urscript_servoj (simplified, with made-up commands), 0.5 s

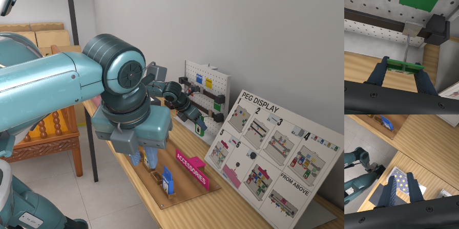R joints 55 112 -40 128 -57 75 -30, 306 -354 308, 25 34 -91, 79 -61 -1, 22. L joints 66 22 -73 65 37 -62 -126, 690 158 84, 62 6 -78, 9 -100 0, 49. Torso joints 367. Base. Camera 196 -765 574, 34 85 -39, 93 -37 0
right: servoj([0.9677, 1.9525, -0.6908, 2.2337, -0.9862, 1.3089, -0.5274])
right: rq_move(204)
left: servoj([1.1500, 0.3810, -1.2777, 1.1321, 0.6388, -1.0748, -2.1960])
left: rq_move(141)
set_torso([0.367])
set_base([0.000, 0.000, 0.0000])

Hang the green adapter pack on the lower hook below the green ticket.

left: servoj([1.1739, 0.2991, -1.2700, 0.9374, 0.6732, -0.9938, -2.2848])
left: rq_move(148)
